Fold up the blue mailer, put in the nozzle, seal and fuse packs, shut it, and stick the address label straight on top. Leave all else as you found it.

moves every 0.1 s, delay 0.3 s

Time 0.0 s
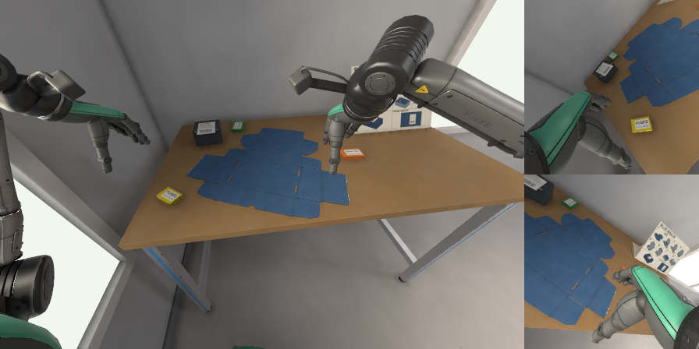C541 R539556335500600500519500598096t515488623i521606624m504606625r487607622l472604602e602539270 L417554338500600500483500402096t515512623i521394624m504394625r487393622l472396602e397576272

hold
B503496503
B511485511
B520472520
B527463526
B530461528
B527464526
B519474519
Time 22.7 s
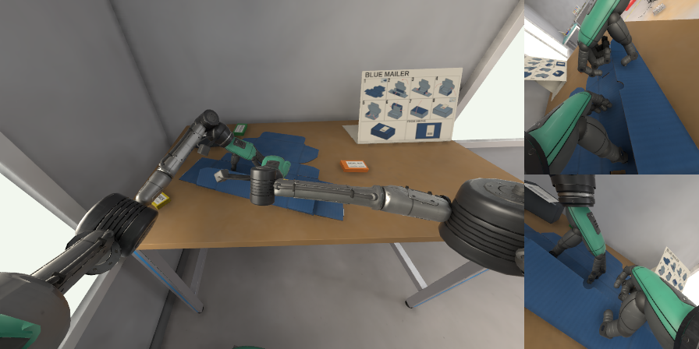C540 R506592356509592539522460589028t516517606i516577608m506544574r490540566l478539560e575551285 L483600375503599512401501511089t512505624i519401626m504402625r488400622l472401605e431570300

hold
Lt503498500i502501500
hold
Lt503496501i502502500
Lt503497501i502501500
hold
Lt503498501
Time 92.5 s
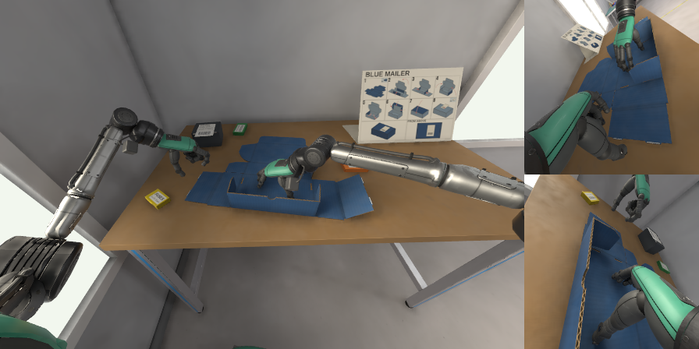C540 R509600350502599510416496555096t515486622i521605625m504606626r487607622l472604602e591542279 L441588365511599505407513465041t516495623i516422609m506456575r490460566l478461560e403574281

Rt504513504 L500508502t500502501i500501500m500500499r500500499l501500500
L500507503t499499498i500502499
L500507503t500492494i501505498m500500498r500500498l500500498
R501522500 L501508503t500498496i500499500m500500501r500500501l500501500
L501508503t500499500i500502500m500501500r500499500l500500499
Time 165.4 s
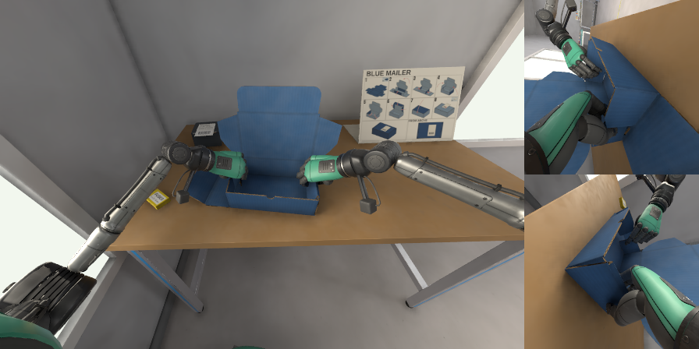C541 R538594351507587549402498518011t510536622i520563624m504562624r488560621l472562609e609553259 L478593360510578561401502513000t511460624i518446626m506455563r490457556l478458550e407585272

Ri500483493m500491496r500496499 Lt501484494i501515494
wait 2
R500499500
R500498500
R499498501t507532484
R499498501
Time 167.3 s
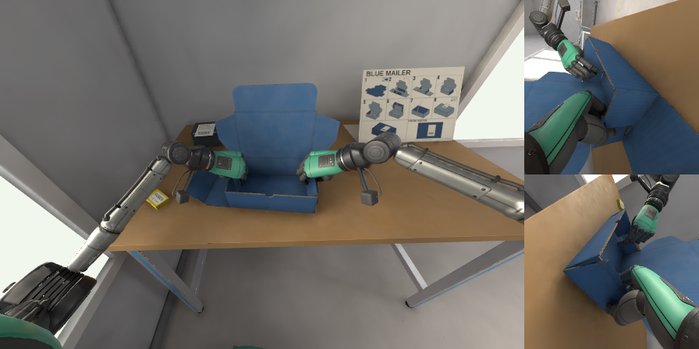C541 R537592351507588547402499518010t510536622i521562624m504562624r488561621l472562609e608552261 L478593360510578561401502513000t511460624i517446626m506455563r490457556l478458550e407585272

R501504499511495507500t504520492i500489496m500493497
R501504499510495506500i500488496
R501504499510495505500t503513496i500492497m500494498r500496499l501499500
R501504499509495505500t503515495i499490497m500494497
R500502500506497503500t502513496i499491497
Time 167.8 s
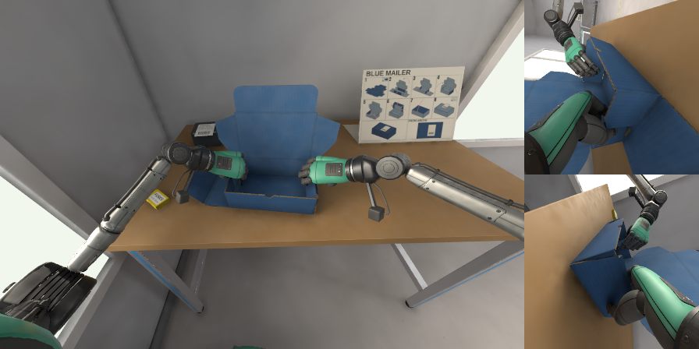C541 R537593351492579561402484507011t510537622i521563625m505562624r487562622l472562609e612558253 L478593360510579561401502513000t511460624i517446626m506455563r490457556l478458550e407585272

R500501500t501513496r501498499
Rt501516494
Rt501519493i500489496m500494497
Rt502521492i500487496m500493497r500496499
R500504500
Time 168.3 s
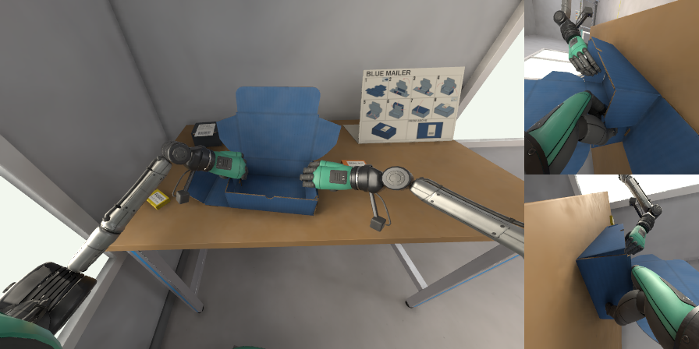C541 R538594351483570569402478499012t511536622i520563625m504562624r487561622l473562609e613562249 L478593360510579561401502513000t511459624i517446626m506455563r490457556l478458550e407585272

R499506500
R499509500t501519492r501498499
R499512500i499489496
R500514500
R500515500t508520492i500490496m500495498r500496498
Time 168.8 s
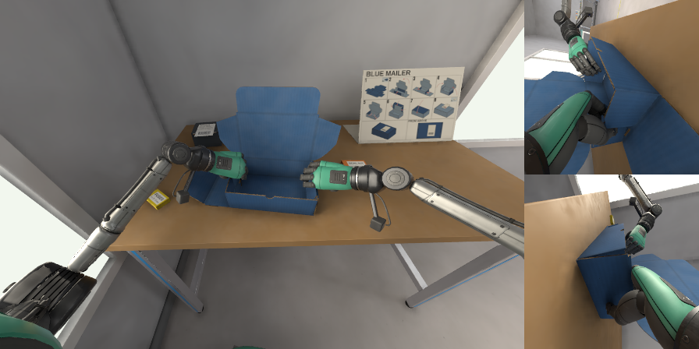C541 R538595351484571569402478499010t510537622i521562625m504562624r487561622l473562609e613562249 L478593360510579561401502513000t511459624i517446626m506455563r490457556l478458550e407585272

R499516500501500498500
R498516500501502496500
R498517500500503494500
R498517500500504494500
R497517500500504494500
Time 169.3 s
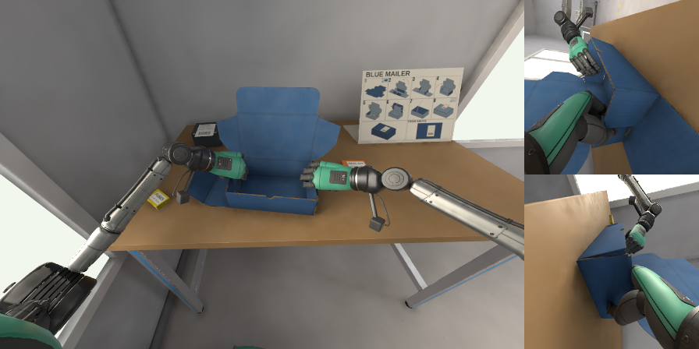C540 R538595351484571569402478500009t510537622i521562624m504562624r488561622l472562610e613562250 L478594360510578561401502513000t511460624i517446626m506455563r490457556l478458550e407585273

R497517500500504494500
R497518500499505493500
R497518500499506493500
R498518500499505493500
R498517500499505493500
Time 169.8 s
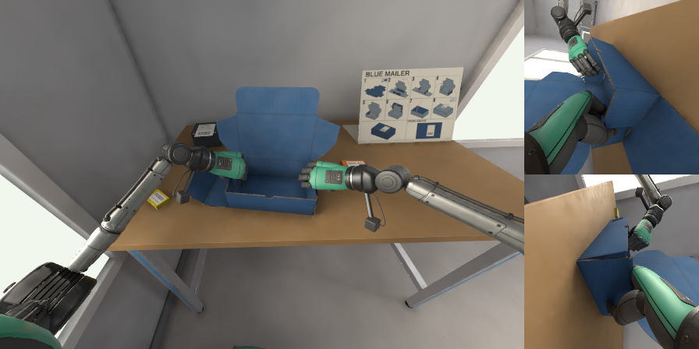C541 R538595351494572569401485507008t510538621i521561624m504561624r487561622l472562609e613560252 L478594360510578561401502513000t511460624i517446626m506455563r490457556l478458550e407585273

R498517501498505493500
R498517501498505494500
R498516501498503496500
hold
hold
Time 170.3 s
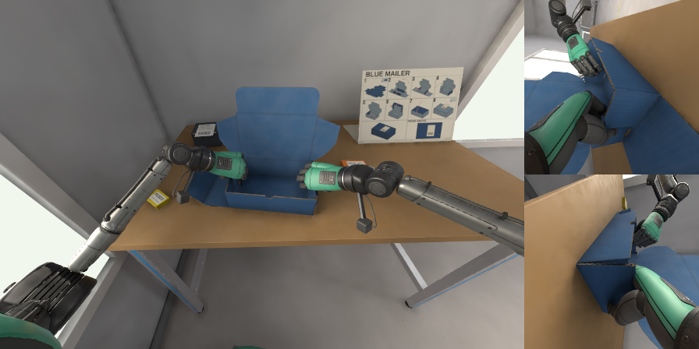C541 R538596351507573568401495516007t508538621i521560623m504560623r487560621l473561609e612559253 L478593360510578561401502513000t511460624i517446626m506455563r490457556l478458550e407585273

R499511501493500500500t510524490i499490497m500496499r500497499
R499506502488500501500t511529486i499487495m501494498r500496499
R499502502486500501500t511530485i499486495
R499499502486499502500t511532484i500485494m501492497r501496499l500498499
R499496502487499502500
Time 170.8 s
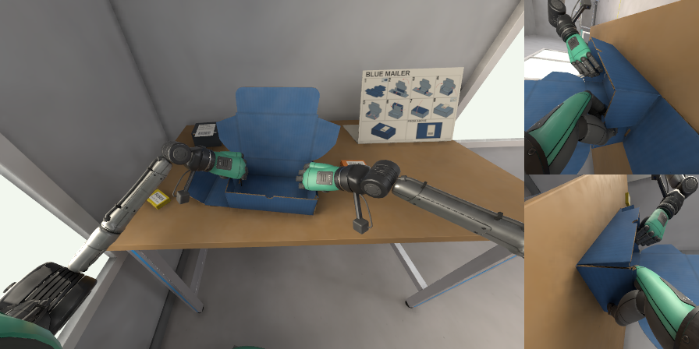C541 R537596351511574567402498518008t508537621i521560623m504560623r487560621l473561609e611559255 L478593360510578561401502513000t511460624i517446626m506455563r490457556l478458550e407585273

R499493502488499502500i500484494
R498494501492500502500
R499496500t508531484
R499499500i499484493
hold
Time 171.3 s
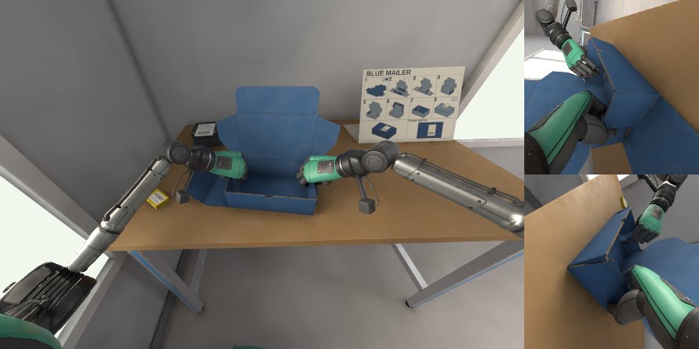C541 R537594351508587549402499517006t510538622i521559624m505560624r488560621l473559608e608556259 L478593360510579561401502513000t511460624i517446626m506455563r490457556l478458550e407585272

hold
hold
R499499500503498503500t507528487i499486494l501500500
R499499499508495507500t507526488i499487494m500493497r500497499
R499499499511494509500t507524489i500488495m499494498
R499499499511494509500t506523490i500488495
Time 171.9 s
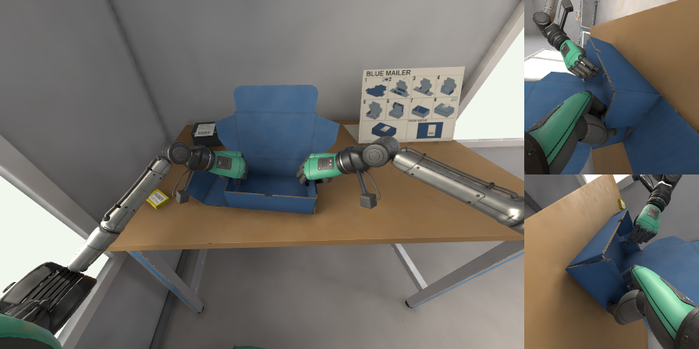C541 R537594351507588547402498517006t510538622i521559624m505560624r488560621l473560608e608556260 L478593360510578561401502513000t511460624i517446626m506455563r490457556l478458550e407585272

R500501500511495508500t506522491l500499500
R500503499510495507500t506521491i499489495
R500504499510495506500t506521492i499489496m501494497r500495498
R500504499509495505500t505520492l501497499
R500502500507497503500
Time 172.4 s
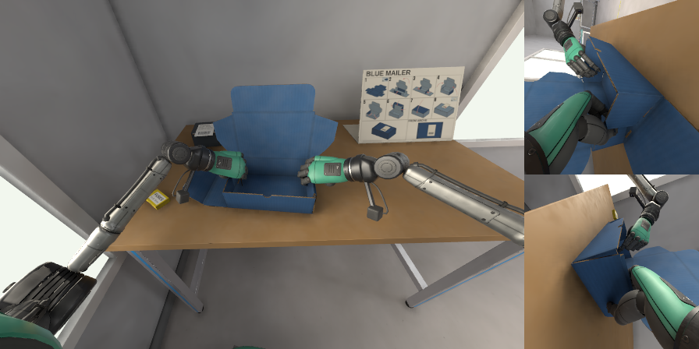C541 R537593351491579561401484507006t510538621i521560624m504560625r488561622l473562609e611560253 L478593360510578561401502513000t512460624i517446626m506455563r490457556l478458550e407585272

hold
hold
Lt499484494i502517493
R499501500t502521492r501496499l501499500
R499503500
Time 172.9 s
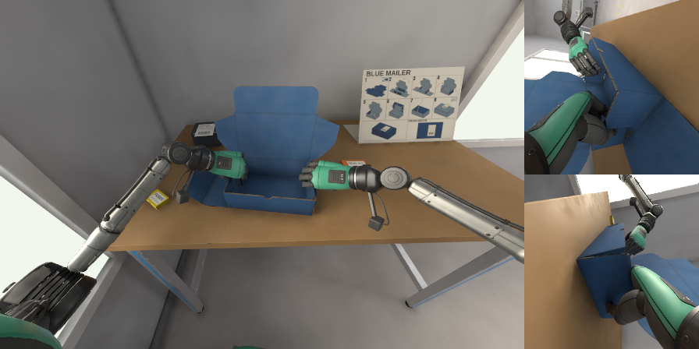C541 R537595351484571569402478499007t512537622i521560624m504560624r487560621l473562609e612564249 L478593360510578561401502513000t511460624i517446626m506455563r490457556l478458550e407585272

R499506500
R499508500t501521492i499490496
R499511499
R499513499
R499515500
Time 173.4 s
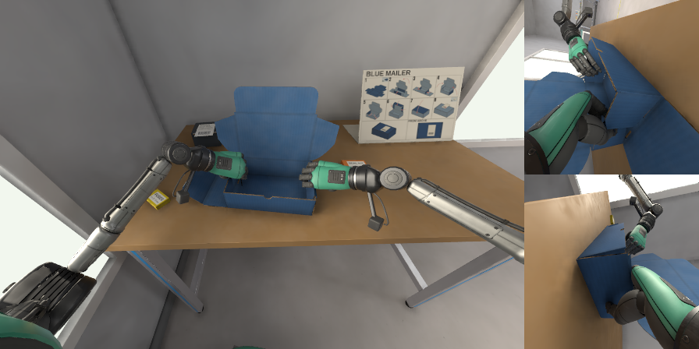C541 R537595351484571569402478499007t511538622i521560624m504560624r488560622l474563609e611565249 L478593360510579561401502513000t511460624i516446626m506455563r490457556l478458550e407585272

R499516500502500498500t507521491m500495498l499499500
R499517500502502496500
R498517500501503494500
R497517500501504494500
R497518500501504494500
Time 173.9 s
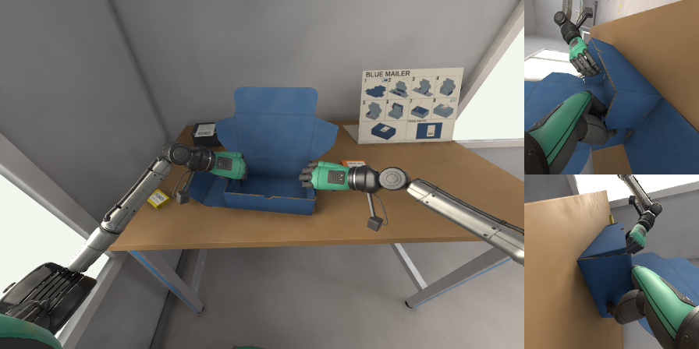C540 R537595352484572568402478501006t510538622i520559624m504560624r488560622l473563609e611565250 L478594360510578561401502513000t511460624i516446626m506455563r490457556l478458550e407585273

R497518500501504493500l500497499
R497518500501505493500
R496518500501505493500
R497518500500506493500
R498517500500506493500
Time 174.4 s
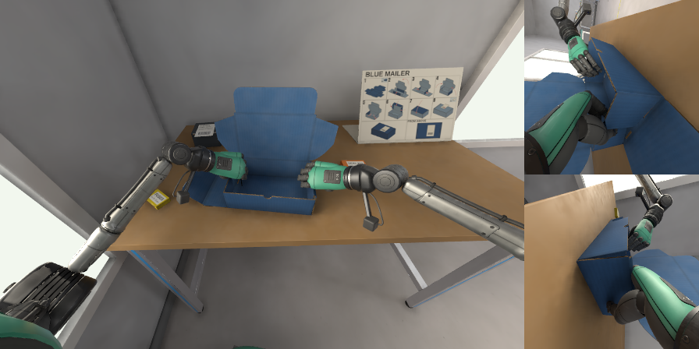C540 R537596352494573568401486507004t510540621i520558624m504560624r488560622l472563609e611562252 L478594360510578561401502513000t511460624i516446626m506455563r490457556l478458550e407585273

R497517500499505493500
R498517500499505494500
R498517501499503496500
hold
hold
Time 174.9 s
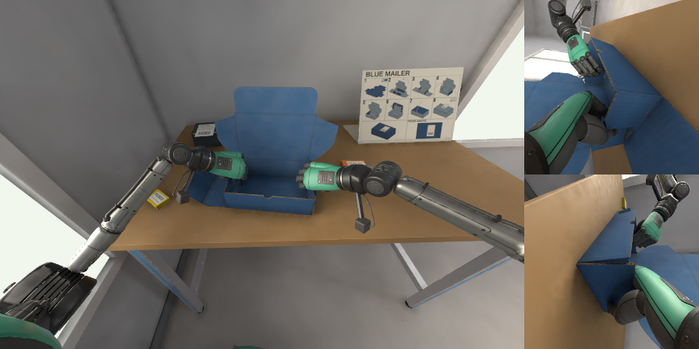C541 R537596352507573568401495516004t509539621i520557623m504558624r488559621l472561609e610562253 L478594360510578561401502513000t511460624i516446626m506455563r490457556l478458550e407585273

R499517500t509519493i500494498m500497499
R500519500500499499500t509517493i500495498m500498499
R500520500501499499500t509516494r500498499
R501520500501499500500i500496499
R501521499502498500500t508516495
R502521499503498500500
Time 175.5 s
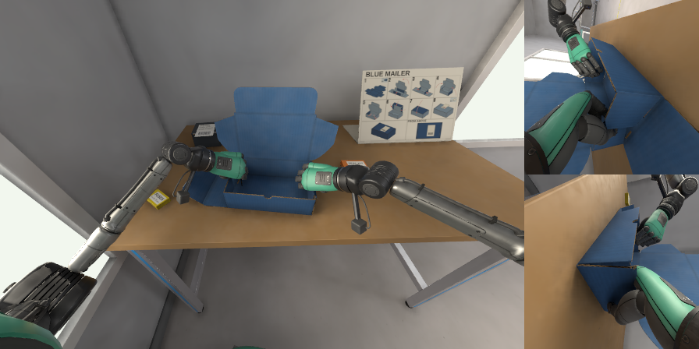C541 R537596352510572569402497518004t508538622i520557623m504558623r488559621l472560609e610563254 L478594360510578561401502513000t511460624i516446626m506455563r490457556l478458550e407585273

R502521499503498500500t508516495
R503522499504497500500m500499500
R503521499505497500500
R504522498506497500500
R504522498t508516495
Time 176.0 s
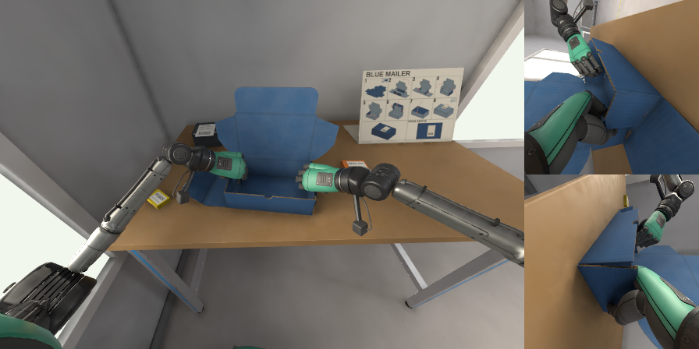C540 R537596351508571570402495517005t508537622i520557623m504558623r488559621l472560609e611563253 L478593360510578561401502513000t511460624i516446626m506455563r490457556l478458550e407585273

R504521498
R504521498506497499500i500497499
hold
R504521498506498499500
R503521498506498499500
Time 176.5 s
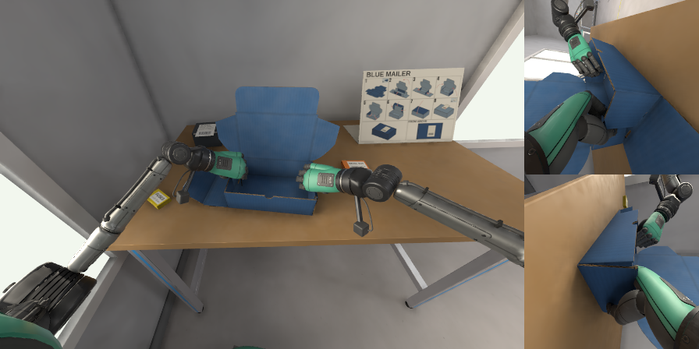C541 R537596351507570571401494516006t509537622i520557623m504558624r488559621l472560609e612563252 L478593360510578561401502513000t511459624i516446626m506455563r490457556l478458550e407585273

hold
hold
hold
R504521498506498499500
R504521498506499498500
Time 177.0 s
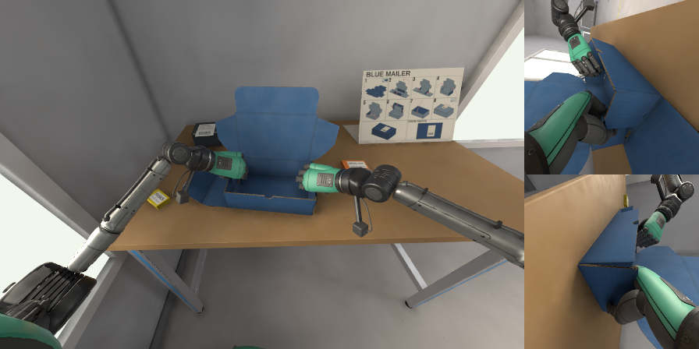C541 R537596351508570571401495516005t510537622i520557623m504558624r488559621l472560609e611563252 L478593360510578561401502513000t511460624i516446626m506455563r490457556l478458550e407585273

R503521498506500497500
R503521498505500497500r500499500
R503520498505501497500
R502520498505501497500t507517494i500495498m500496499
R502520499505502496500r500498499
R502521499505502496500
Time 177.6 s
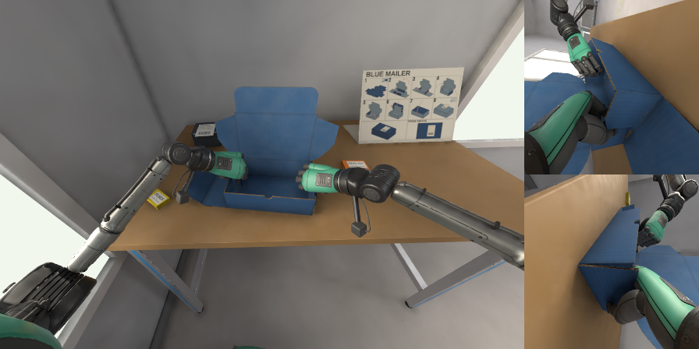C541 R537596351511570571402497518005t510538622i520557623m504559624r488559621l472560609e611564252 L478593360510579561401502513000t511460624i516446626m506455563r490457556l478458550e407585273

R502521499504502496500
R502520499503502496500
R502520499503503496500
R502520499503503496500
R502520499502503496500
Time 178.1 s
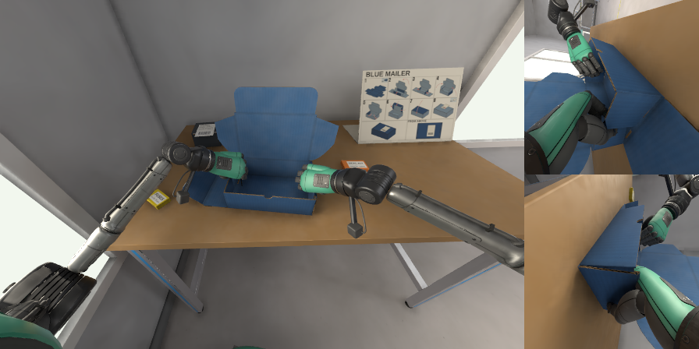C541 R537596351516568571402501521004t509538622i520557623m504558624r487559621l472560609e610565253 L478593360510578561401502513000t511460624i516446626m506455563r490457556l478458550e407585273

R502521500502503496500
R502520500502503496500
hold
hold
hold
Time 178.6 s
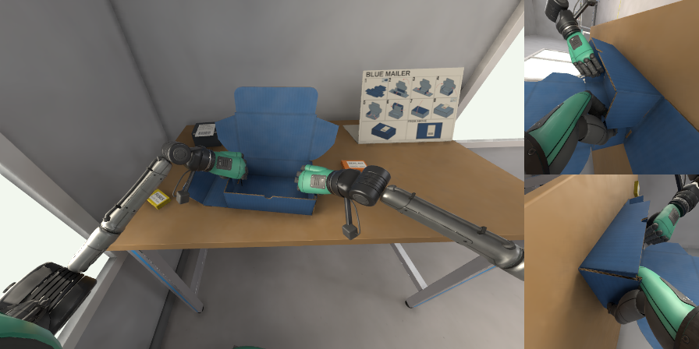C541 R537597351523567571404505526004t508538622i520557623m504558624r487559621l472560609e608567254 L478593360510578561401502513000t511460624i516446626m506455563r490457556l478458550e407585273

R504518500499498502500t508515495i500496499m500497499r500499500
R505515500497494506500t508512497i500497500m500498500
R506512501496491508500t508510497i500498500l500501500
R508509502496490510500t508509498i501500500m500499500
R509507502496489511500t508509498
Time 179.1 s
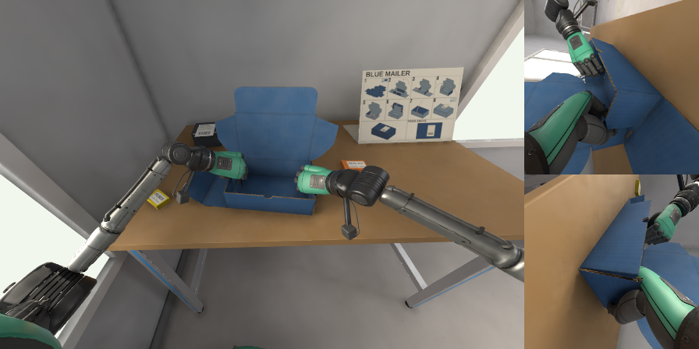C541 R536597351521568570403505525005t508538622i520557623m504558624r487559621l472560609e608567254 L478593360510578561401502513000t511460624i516446626m506455563r490457556l478458550e407585273

R508505503496489511500t507508498m501500500
R505505502498492508500t506508498
Rt505507498i499500500l500501500
hold
Rt503507498
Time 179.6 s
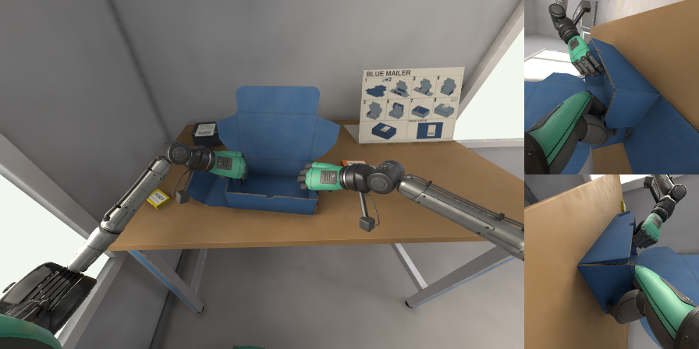C541 R538597351500576565401491511007t510536623i521558624m504558625r487559621l472561609e611562252 L478593360510578561401502513000t511459624i516446626m506455563r490457556l478458550e407585273

hold
hold
L501501502
L501500502
Rt502507498 L501499502t499485494i503518492
L501499502
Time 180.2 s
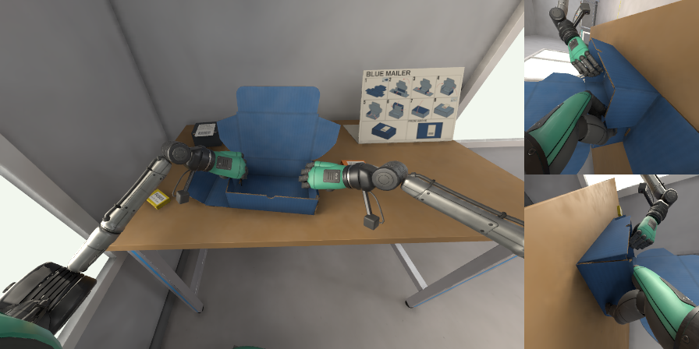C541 R538596351497576565401488509008t511535623i520558624m505558625r487559621l472562609e611562252 L478593360510578561401502513000t511459624i516446626m506455563r490457556l478458550e407585273

hold
Li498514494
hold
hold
Lt499484494i501515494
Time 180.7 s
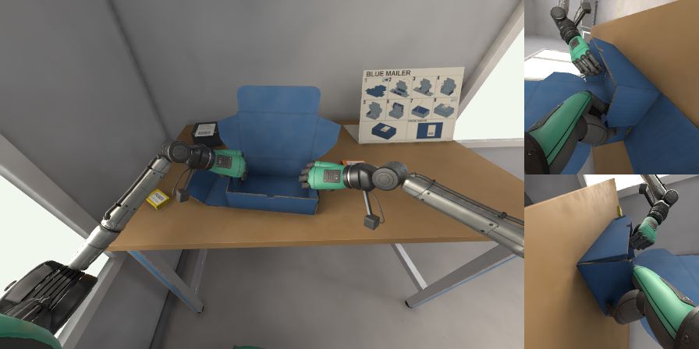C541 R538596351496576565401488509008t510535623i520558624m505558625r487559621l472562609e612562252 L478593360510578561401502513000t513461624i522447626m506455563r490457556l478458550e407585273

Rt502507498
R501506500500499501500t503516495i500495499m499497499
R502505500499498502500t505529488i500488496m500494497r501497499
R502505501499498503500t507536482i500484494m500492496r501496499l500499500
R502504501498497503500r501496499
R502504501498497503500t507536482i499486494m500492497
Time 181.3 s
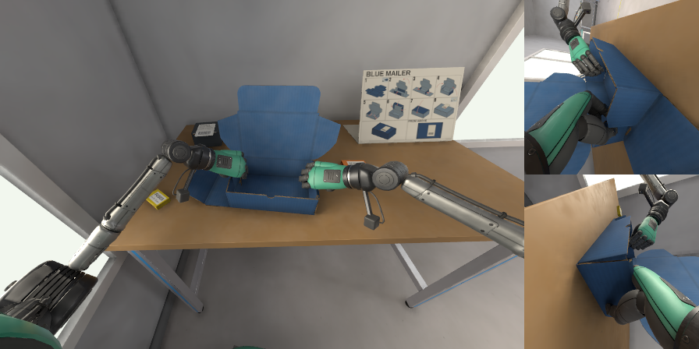C541 R538596351496576565401488509007t510536623i520557624m504558625r487559621l472562609e612562252 L478593360510579561401502513000t511460624i519446626m506455563r490457556l478458550e407585273

R502504501498496504500r500496498
R501503501m500491496r500495498l501499500
R501503501498497503500i499485493
R501503501498498503500t506534482
hold
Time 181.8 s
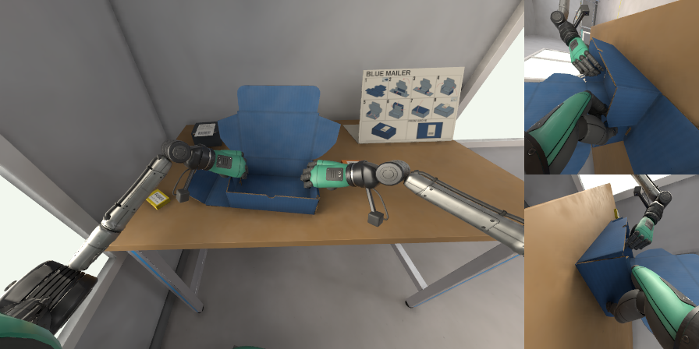C541 R539596351491578562402484506003t510539623i521556624m504557625r488559621l472562609e611562252 L478593360510579561401502513000t511460624i519446626m506455563r490457556l478458550e407585273

hold
hold
R500506500501500500500
R500509500503500500500
R500512499504500500500
R500515499504499500500
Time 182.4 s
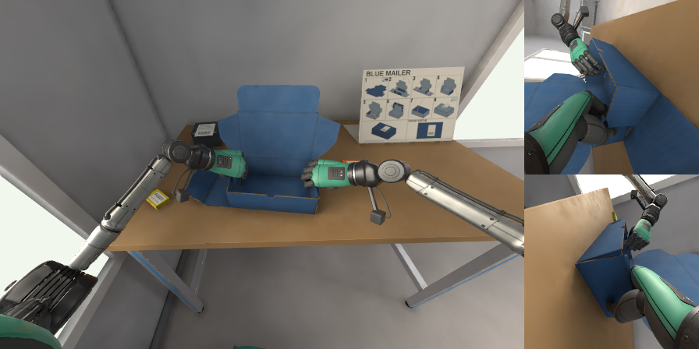C541 R539596351488579560402482505003t510539623i522556624m503557625r488559621l473562609e611563252 L478593360510579561401502513000t511460624i519446626m506455563r490457556l478458550e407585273

R500517499504499499500t510535481r500495498
R500520499505499499500 Lt501484494i501516493
R500521499506500498500
R500522499506501496500
R500522499506501495500
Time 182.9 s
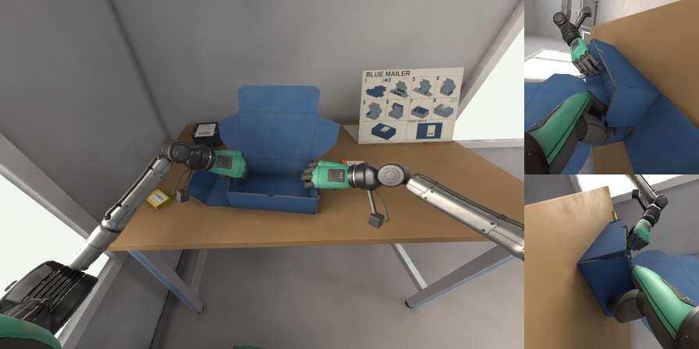C541 R539597352489576564402481505003t510538623i522556624m503557625r488559621l473562609e611564251 L478593361510578561401502513000t511460624i519446626m506455563r490457556l478458550e407585273

R499521499507502495500
R499521499508503494500
R499522499509503494500
R499522499509504493500
R499522499509505492500
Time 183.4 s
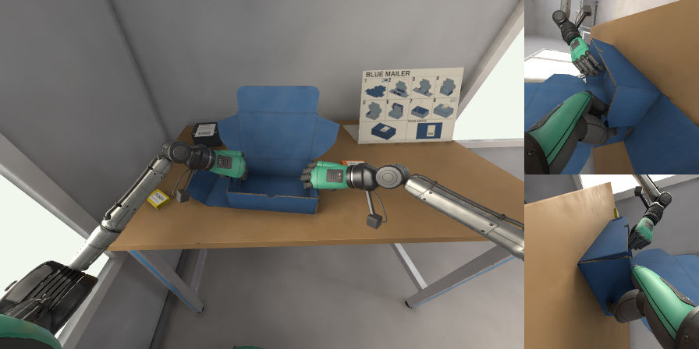C541 R539597352492576565402484507003t510539622i522556624m503558625r487560622l473563609e611563252 L478593361510578561401502513000t512460624i520446626m506455563r490457556l478458550e407585273

R498522498509505492500
R497523498508506495500
R498522499508506496500
R500521499510505494500
R500521499509504493500
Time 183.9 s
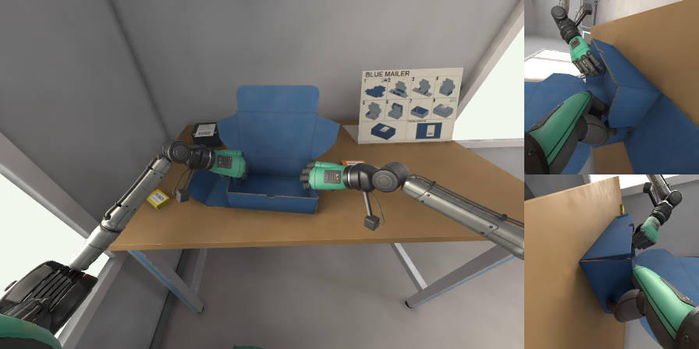C540 R539596352499573568401491509003t512540623i522558625m503559626r487560622l473562609e612563252 L478593361510578561401502513000t513460624i520446626m506455563r490457556l478458550e407585274

R500521499509503494500
R500521500509502495500
hold
hold
hold
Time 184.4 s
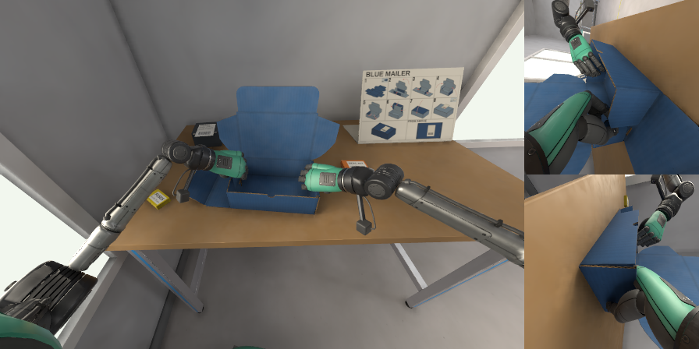C541 R538597352508571570401495516003t510539623i522556624m503558625r487559622l473561609e611564252 L478593360510579561401502513000t513460624i520446626m506455563r490457556l478458550e407585273

L500501502t500492497i499508497
L499498500t499500500i500501500
L498485496t500501500i500499500
L498469493t500502500i501499500
R502520500 L499460492t500502500i501498500
L498461493499500500500t499502500i500497500
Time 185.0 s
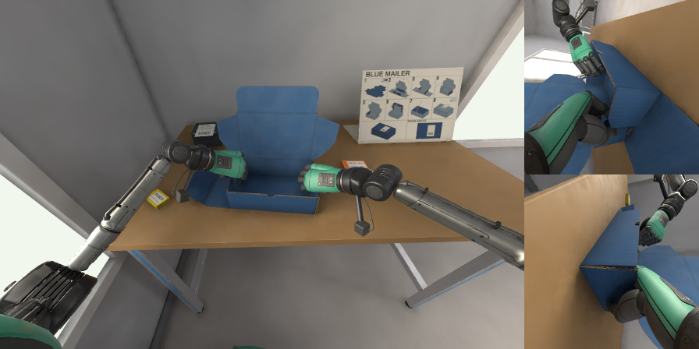C541 R538597352509570570401496517003t510539623i522556624m503558625r487559622l473561609e610565252 L478592360510579561401502513000t513460624i519445626m506455563r490457556l478458550e407585273

L492469496495497499500t500508500i498492500m500501504r500501504l500501503
L485479500491494498500t501513500i497488500m500502507
R504521500 L479488504487492497500m500501509r500502507l501502506
L474493507485491496500i497493499r500501504l500501503
L472495508484490496500t501502500m500499504l501502504
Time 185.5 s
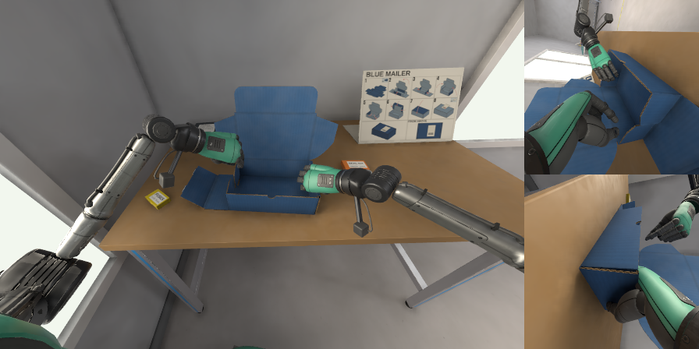C541 R538597352509570571401497516003t510539623i522556624m503558625r487559622l473561609e610565252 L476575356509580560401503512001t513465625i520441626m506455563r490458556l478458551e405580277

L472496508483489496500i498499499m500500502r500500502l501501503
L472496508483489496500t501500500m500500502r500500502
L472496508484489496500r500500502
L472496508484489496500r500500502l500500501
L472497509484489496500l500500501
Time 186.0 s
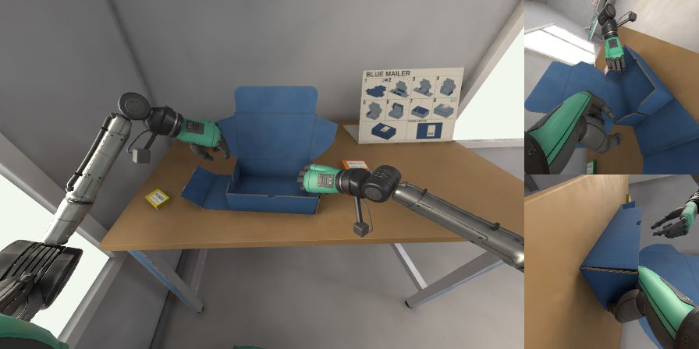C541 R538597352509570571401497516003t510539623i522556624m503558625r487560622l473561609e611565251 L463571357508592539401511493017t515475625i516431625m506456573r490459563l479461557e402575280

L472497509483489496500
L474497508485490496500
L484498505490494497500
L494500503
hold
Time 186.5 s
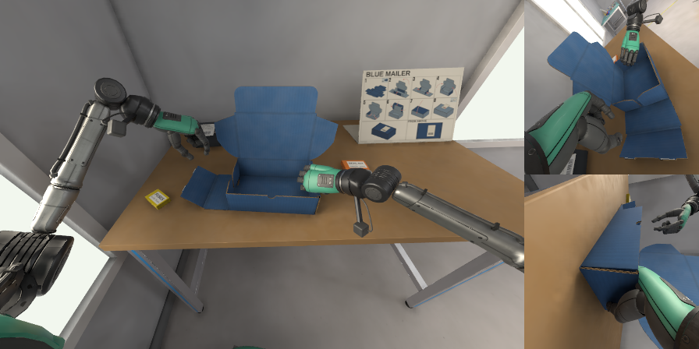C541 R538597352509570571401497516003t510539623i522556624m503558625r487560622l473561609e611565251 L448569359511599513405514471017t515475624i516430625m507457574r490459566l479461559e401570282

hold
hold
hold
L502500501
hold
hold
